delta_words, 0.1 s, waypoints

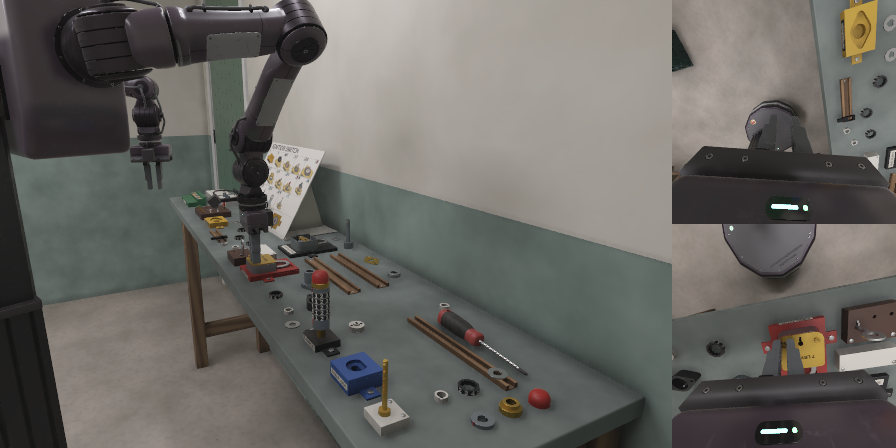R -197 358 1051, 0 100 0, -36 0 93, 7. L -555 240 1391, 0 100 0, 99 0 11, 18. Base. Camera 411, 0 26 97, 100 1 0

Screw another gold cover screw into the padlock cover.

R down 2 cw 44 close 7 L away 1 B500499500
